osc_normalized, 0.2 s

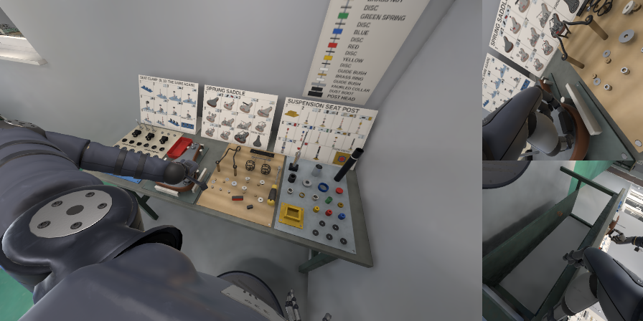R 229 -164 703, 95 -2 -30, -5 98 -22, 96, tips 15 -12 123, 21 106 124, 4 106 125, -13 107 122, -28 104 102. L 355 456 849, -8 32 -94, -98 -22 1, 27, tips 11 -18 124, 14 -75 125, 6 -45 63, -10 -43 56, -22 -42 51. Head 32 49. Camera 117 41 1448, 56 35 -75, 52 -85 0

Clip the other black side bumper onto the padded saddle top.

[0.000, 0.000, 0.000, 0.000, 0.000, 0.000, -1.00, 0.000, 0.000, 0.000, 0.000, 0.000, 0.000, 0.000, 0.000, 0.000, 0.000, 0.000, 0.000, 0.000, 0.000, 0.000, 0.000, 0.000, 0.000, 0.000, 0.000, 0.000, 0.28, 0.008, 0.012, 0.000, 0.006, -0.028, 0.000, 0.000, 0.007, 0.037, 0.001, 0.006, 0.025, -0.001, 0.004, 0.017, 0.000, 0.000]
